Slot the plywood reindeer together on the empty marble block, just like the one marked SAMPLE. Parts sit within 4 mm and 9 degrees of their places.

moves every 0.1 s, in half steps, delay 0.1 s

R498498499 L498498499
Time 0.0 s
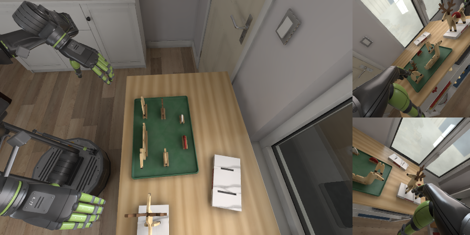C561 R438622254500600500598500479096t515488623i521606624m504606625r487607622l472604602e365605209 L425619356499600500402499521096t515512623i521394624m504394625r487393622l472396602e380611421

R496494498 L496492498
R496480498e500482500 L496480498e501482498
R496462498e500466500 L498464499e500464500
R498450499e501456503 L498450499e503458497
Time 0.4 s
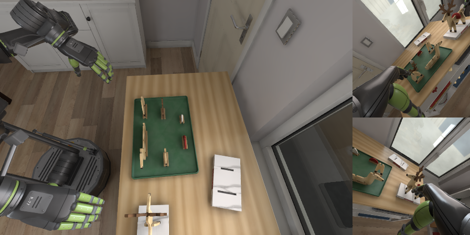C561 R438621254499600500598501479096t515488623i521606624m504606625r487607622l472604602e365603209 L425617356499600500402499521096t515512623i521394624m504394625r487393622l472396602e380610421

R498456499e501462503 L496454498e504464495
R498454499e501460503 L497454497e503460497
R496460498e500464500 L498460499e501464498
R496460498e500462500 L498460499e501462498
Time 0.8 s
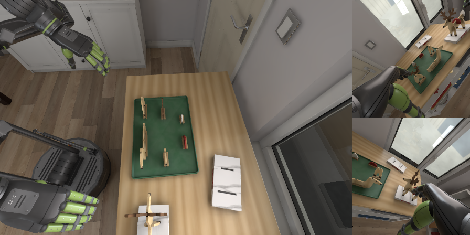C561 R438610254499600500598500479096t515488623i521606624m504606625r487607622l472604602e365594210 L425606356499600500402499521096t515512623i521394624m504394625r487393622l472396602e380601421

R498456499e500456500 L496456498e500458500
R498460499e500460500 L496458498e499458502
R496472498e498470499 L496472498e497468503
Le497484503
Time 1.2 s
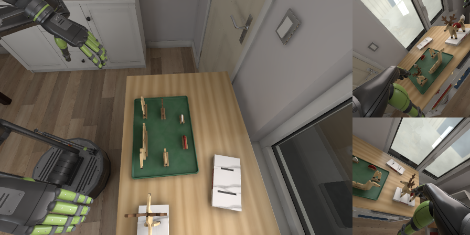C561 R438602255499600500598500479096t515488623i521606624m504606625r487607622l472604602e365585210 L425598356499600500402499521096t515512623i521394624m504394625r487393622l472396602e380592421

hold
hold
hold
hold
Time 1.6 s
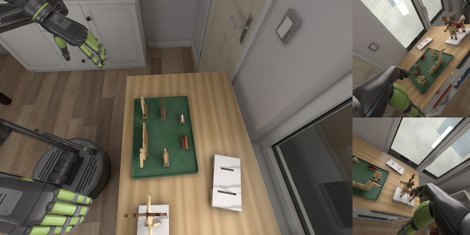C561 R438601254499600500598500479096t515488623i521606624m504606625r487607622l472604602e365583209 L425598356499600500402499521096t515512623i521394624m504394625r487393622l472396602e379590421

B501501499
B505504492
B511508479
B519514466
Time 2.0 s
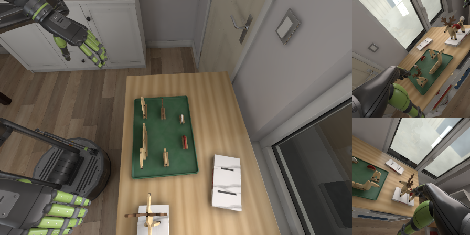C561 R438601254500600500598500478096t515488623i521606624m504606625r487607622l472604602e365583209 L425597355499600500402499522096t515512623i521394624m504394625r487393622l472396602e381590421

B526519454
B532523444
B537525436
B541527430
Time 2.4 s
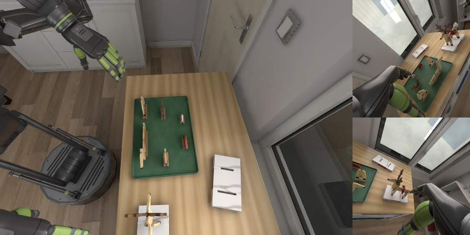C561 R442601239499600500593500463096t515488623i521606624m504606625r487607622l472604602e363583207 L445597341499600500407499537096t515512623i521394624m504394625r487393622l472396602e407590415

B543529425
B544530424
B544529424
L496496500 B542528428
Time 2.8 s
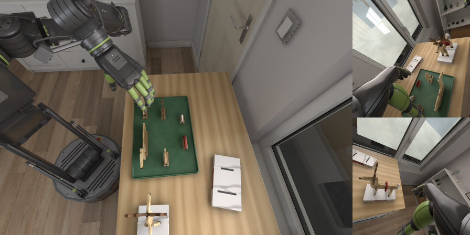C561 R443601218499600500582500443096t515488623i521606624m504606625r487607622l472604602e359583204 L469597317499600500418499557096t515512623i521394624m504394625r487393622l472396602e447590397

B538526433
B534523441
B528520450
B522516461
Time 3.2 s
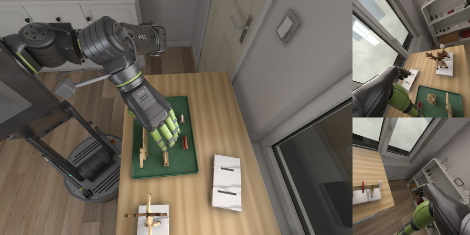C561 R441601199499600500570501429096t515488623i521606624m504606625r487607622l472604602e354583202 L485598291499600501430499571096t515512623i521394624m504394625r487393622l472396602e480590373

B515511473
B508506486
hold
hold
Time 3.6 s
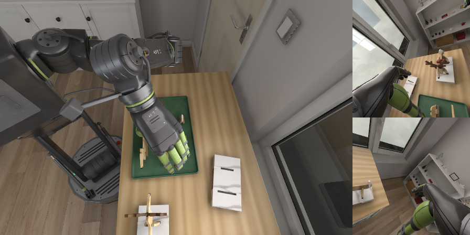C561 R439601192499600500565501424096t515488623i521606624m504606625r487607622l472604602e352583201 L490598281499600501435499576096t515512623i521394624m504394625r487393622l472396602e493590361

hold
hold
hold
hold
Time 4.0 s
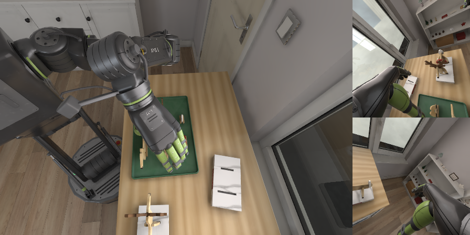C561 R438601193500600500565500424096t515488623i521606624m504606625r487607622l472604602e353583201 L489597282500600500435499576096t515512623i521394624m504394625r487393622l472396602e493590361

hold
hold
hold
hold
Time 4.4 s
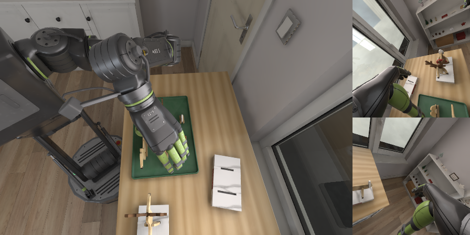C561 R439601193499600500565501424096t515488623i521606624m504606625r487607622l472604602e353583201 L489597281499600501435499576096t515512623i521394624m504394625r487393622l472396602e493590361

hold
Li501500500r500511501l500502501
Li502500500m501500500r500542494l502524507
Li502500500m502500500r502563467l506554496
Lr503550448l507561468
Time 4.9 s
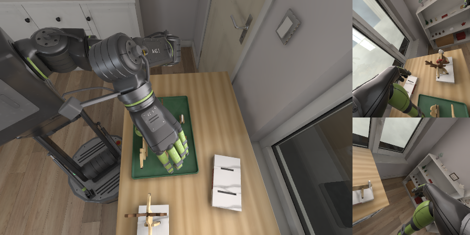C561 R439601193499600500565500424096t515488623i521606624m504606625r487607622l472604602e353583201 L489597281499600501435499576096t515512623i522395624m504394625r487410622l472403606e493590361

Ll505538455
Ll501511465
Ll500500486
Lt500499500i501501500m500501500r500500495l500499494
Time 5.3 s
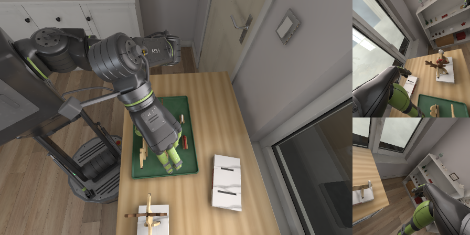C561 R439601193499600500565500424096t515488623i521606624m504606625r487607622l472604602e353583201 L489597282499600501435499576096t515512623i523394624m506394625r490460571l479462566e493590361

L496490505500504500500t500488501i500515501m500512500
L492476512501508498500i500515501
L491470520501518498500t500486501i500513500m500512500
L488478525502530496500t500488500i500511500m500512500
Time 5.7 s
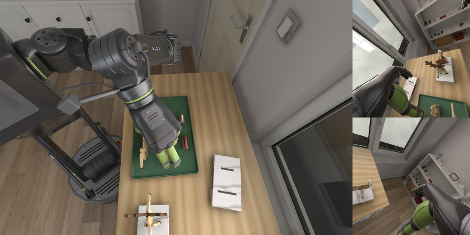C561 R439601193499600500565501424096t515488623i521606624m504606625r487607622l472604602e353583201 L489596282500600501437499577088t515505624i523404626m506401625r490460567l478461560e493589362

L485488533502540496500t500487500i500512500m500512500
L482494540502548495500t500488500i500512500m500512500
L481500546502550495500t500489500i500512500m500512500
L480506553502550495500t500490500i500510500m500512500
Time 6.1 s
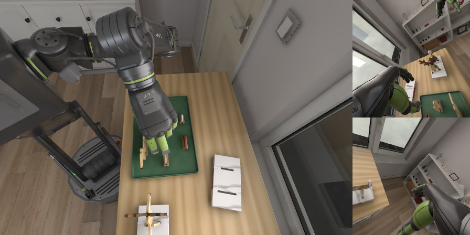C561 R439601193499600500565500424096t515488623i521606624m504606625r487607622l472604602e353583201 L486593289503600502462500592053t515488624i523421625m506418625r490460566l478461560e491588371

L478514558501552494500t500491500i500505500m500507500
L475518564501552494500t500498500i500503500m500505500
L474520567500552496500t500497500m500503500
L475522570500550496500t500497499i500502499m500502499
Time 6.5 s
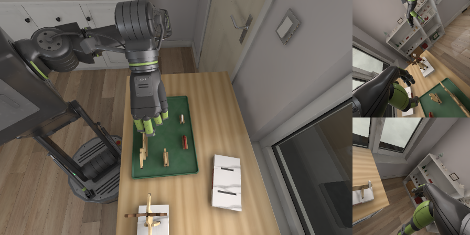C561 R439601193499600500565501424096t515488623i521606624m504606625r487607622l472604602e353583201 L482596302509600501499499600033t515477625i523430625m506429625r490460566l478461560e483585390

L475526570499550493500t501487497i500507498m500506498r500499498l501499498e413428590
L474532572498550495500t500496499i500502499m500502499r500500499l500500499e417448570
L475534574498552495500t501491498i500504499m500505499r500499498l500500498
L475538574498552495500t499505501i500496501m500498501r500500501l500500501
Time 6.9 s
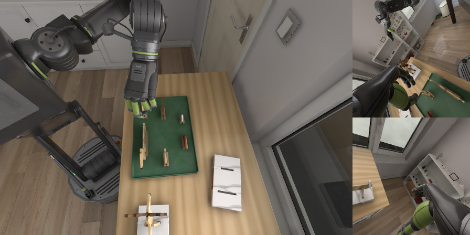C561 R438601193499600500565500424096t515488623i521606624m504606625r487607622l472604602e353583201 L477601316512599496537499593020t516469623i523436624m506434624r490460565l479461559e465571410

L474540572496552494500
L475540570495552496500t499506502
L475542570497552497500t500503501
L476544568497552497500
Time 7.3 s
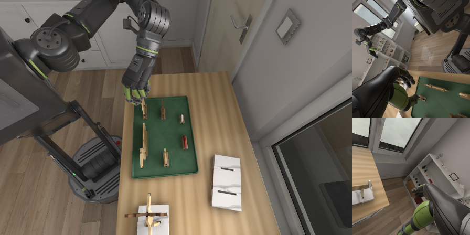C561 R439601193499600500565501424096t515488623i521606624m504606625r487607622l472604602e353583201 L472610331513598487569500573027t515474624i523432625m506432625r490460566l479461559e451569418

L475544564495552496500
L480544559495552496500
L481546555497552497500
L483548552497552497500
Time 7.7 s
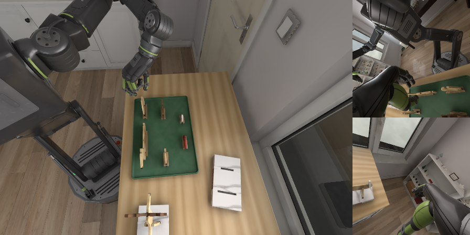C561 R439601193499600500565500424096t515488623i521606624m504606625r487607622l472604602e353583201 L468620345509597479591501541028t515475624i523432625m506432625r490460566l479461560e444570422

L483552547497542497500
L485560542498528499500
L488556532500516500500
L493544516
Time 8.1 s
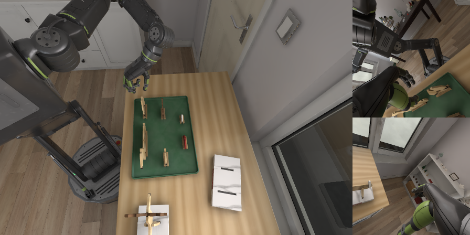C561 R439601193499600500565500424096t515488623i521606624m504606625r487607622l472604602e353583201 L465632355503597474599500512028t515475624i523432625m506432625r490460566l479461560e443570422

L496526505501502498500
L496510498
L496500498
hold
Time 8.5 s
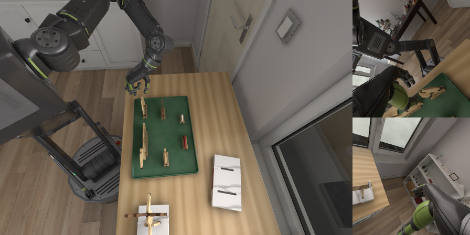C561 R439601193499600500565500424096t515488623i521606624m504606625r487607622l472604602e353583201 L464638357502597474600500509028t515475624i523432625m506432625r490460566l479461560e443570422

hold
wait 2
L496496500
hold
hold
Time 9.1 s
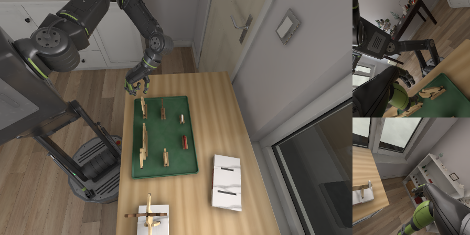C561 R439601193499600500565500424096t515488623i521606624m504606625r487607622l472604602e353583201 L464638357502597474600500509028t515475624i523432625m506432625r490460566l479461560e443570422

L498500499t500499500
L500514500500502500500t500495500i500503500m500504500
L500532500500504500500
L500544500500504500500t500495500i500503500m500504500
L498548499t500496500i500503500m500504500
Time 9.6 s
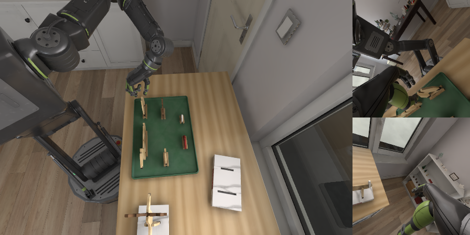C561 R439601193499600500565500424096t515488623i521606624m504606625r487607622l472604602e353583201 L464642357502597474600500508022t515471624i523434625m506435625r490460566l479461560e445571422

L497544501t500496500i500503500m500504500
L497538501t500496500i500504500m500504500
L497530501t500496500i500504500m500504500
L497524501t500496500i500504500m501504500
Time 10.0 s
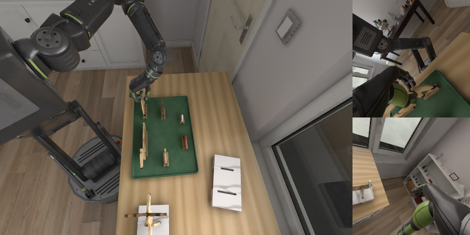C561 R439601193499600500565500424096t515488623i521606624m504606625r487607622l472604602e353583201 L464651357502597474600500507014t515467624i523437625m506439625r490460566l479461560e449572420

L497512501t500496500i500504500m501504500
Lt500496500i500504500m500505500
L496498500t500498500i500504500m500502500
Lt500501500i500504500m500499500
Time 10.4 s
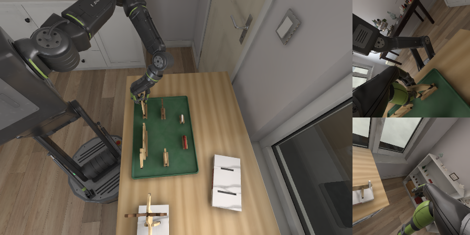C561 R439601193499600500565500424096t515488623i521606624m504606625r487607622l472604602e353583201 L464655357502596474600500507004t515463625i524443625m507444626r490460566l479461560e450572419

hold
Lt500494498i500501499m500503499
Lt501488497i499502499m499506498r500500497l500500498
L498490499t501485495i499503498m499507497l501500497
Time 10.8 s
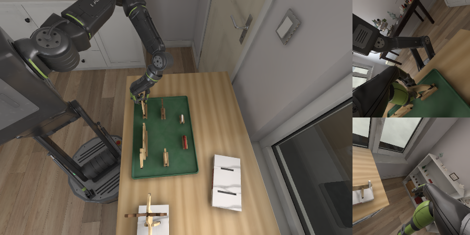C561 R439601193499600500565500424096t515488623i521606624m504606625r487607622l472604602e353583201 L464655357502596474600500507005t515464625i524445625m507443625r490460566l479461560e450572419

L498478499t501488496i499505498r500500497
L499462497r500500497l501499497e486502507
L503450493500498500500r500500497
L520440476500488500500r500500497l500500498
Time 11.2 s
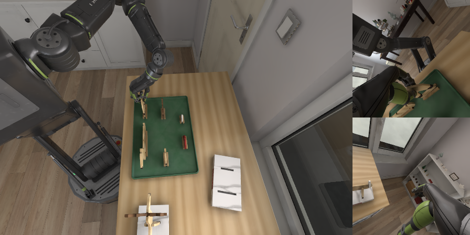C561 R439601193499600500565501424096t515488623i521606624m504606625r487607622l472604602e353583201 L464651356502597474600500507002t515461624i524444625m506445625r490460562l479460556e449572420

L535434457500476500500r500500497l500500498
L553438436500466500500
L566446423500460500500r500499497l500499498
L574456415500460500500
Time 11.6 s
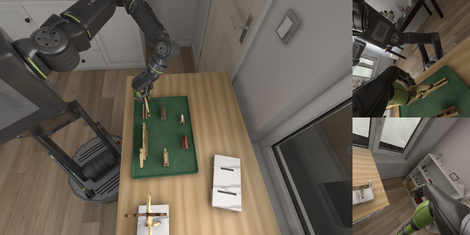C561 R438601193499600500565500424096t515488623i521606624m504606625r487607622l472604602e353583201 L472638348506597475597500523002t515461624i524444625m506445625r491460559l479460553e451573419

L576462410498462499500
L576470410498464499500r499499499l500499499
L576474410498466499500
L579480409499466497500
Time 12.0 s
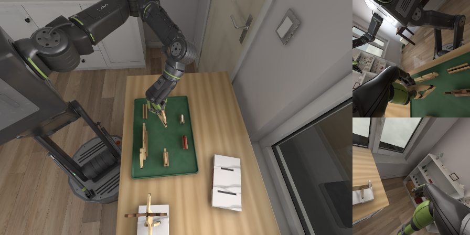C561 R439601193499600500565500424096t515488623i521606624m504606625r487607622l472604602e353583201 L489631329512597478587500549002t515461624i524444625m506445625r490459557l479459552e465577410

L580484407499468497500r500498499
L580488407499468497500
L580492407499468497500
L580496407499468497500
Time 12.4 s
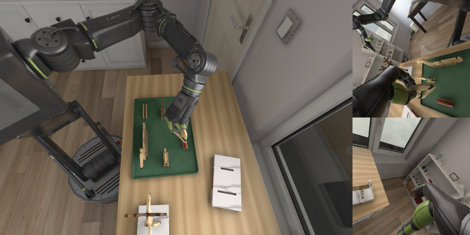C561 R439601193499600500565500424096t515488623i521606624m504606625r487607622l472604602e353583201 L507627309517597481573501569002t515461624i524444625m506445625r490457556l478458551e479583395

L580500407502468496500e544516413
L582504408502466496500e541506405
L582508408500464496500e533508403
L581514409500464496500e526510400
